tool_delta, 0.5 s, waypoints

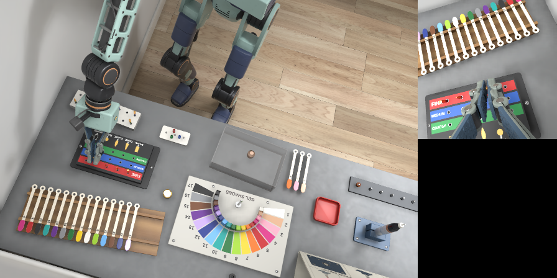R -198 1080 363, -14 87 -48, -97 -1 26, 4. Base. Camera 1161, 11 92 37, 99 -11 0

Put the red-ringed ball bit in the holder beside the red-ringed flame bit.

R494499512500500500496 B500500500
